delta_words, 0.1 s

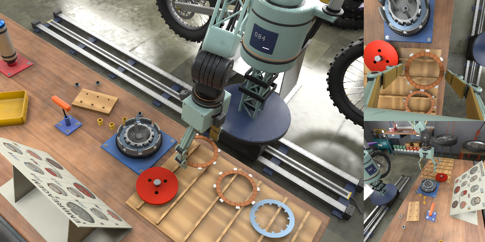R 108 891 667, -1 100 0, 68 1 74, 145. Base. Camera 960, 4 75 66, 100 -6 0

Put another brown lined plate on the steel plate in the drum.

R left 41 up 28 away 13 ccw 1 close 1 B500500500
